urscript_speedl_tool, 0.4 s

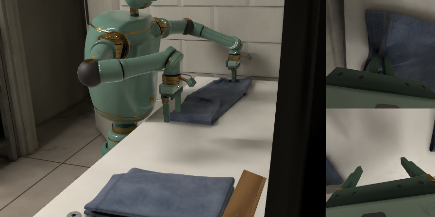R 15 551 1495, -1 100 -1, -36 -1 -93, 110. L 383 681 2370, 1 100 0, -35 0 -93, 12. Base. Camera 700, -1 33 94, 100 4 0

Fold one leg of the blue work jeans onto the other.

speedl(in_tool([0.000, 0.000, 0.000, 0.00, 0.00, 0.00]), a=5) # right
rq_move(0) # right
speedl(in_tool([0.000, 0.000, -0.008, 0.00, 0.00, 0.00]), a=5) # left
rq_move(234) # left
set_base([0.000, 0.000, 0.000])
